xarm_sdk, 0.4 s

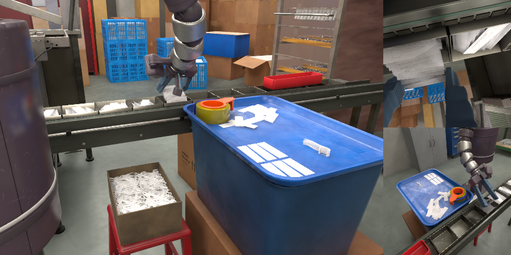R 745 15 781, 53 61 -59, -73 69 5, 81. Camera -233 -494 1056, 86 34 -37, 37 -93 1
arm.set_servo_cartesian([744.8, 15.0, 780.7, 174.9, 53.7, -137.4])
arm.set_gripper_position(590)

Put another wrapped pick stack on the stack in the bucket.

arm.set_servo_cartesian([742.7, 12.5, 765.3, 175.2, 53.7, -137.5])
arm.set_gripper_position(581)
